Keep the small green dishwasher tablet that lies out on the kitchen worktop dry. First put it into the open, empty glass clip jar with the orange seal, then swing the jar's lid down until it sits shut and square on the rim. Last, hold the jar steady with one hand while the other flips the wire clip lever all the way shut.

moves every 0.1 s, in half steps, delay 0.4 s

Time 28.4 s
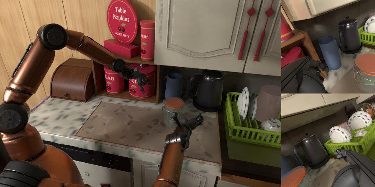C531 R548650443481525595598500520080t513469589i518610590m504611591r489611588e501642324 L506636483546585475452500413040t512497605i513425605m505463562r492466556e415557443

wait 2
L500502500
hold
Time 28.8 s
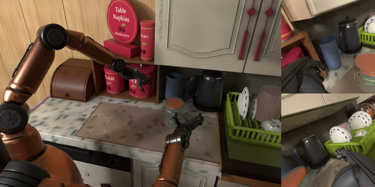C531 R549650443481525595598500520080t513469589i518610590m504611591r489611588e501642324 L506636483546585475452500413040t512497605i513425605m505463562r492466556e415557443

hold
hold
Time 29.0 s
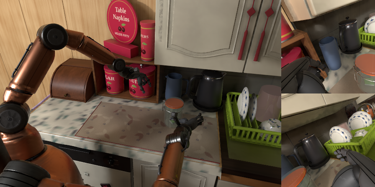C531 R549650443481525595598500520080t513469589i518610590m504611591r489611588e501642324 L506636483546585475452500412040t512497605i513425605m505463562r492466556e415557443

hold
hold
